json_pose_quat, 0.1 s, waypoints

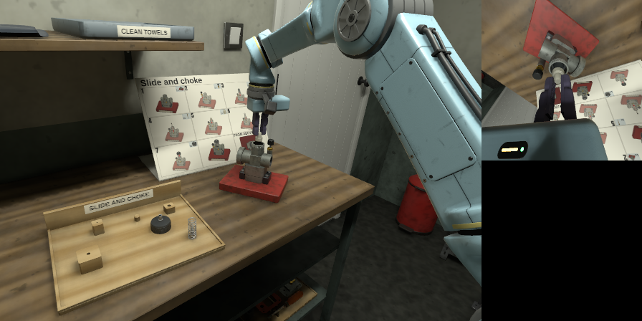R 660 -161 172, 0 -1 -100, 27 96 0, 10. Base. Camera 126 350 420, 69 -59 -42, -63 -77 6
{"arm": {"position": [0.660, -0.161, 0.172], "rotation": [0.002, 0.134, 0.991, -0.003], "gripper": 0.010}, "base": [0.000, 0.000, 0.000]}

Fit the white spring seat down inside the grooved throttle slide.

{"arm": {"position": [0.661, -0.162, 0.162], "rotation": [0.002, 0.136, 0.991, -0.003], "gripper": 0.000}}
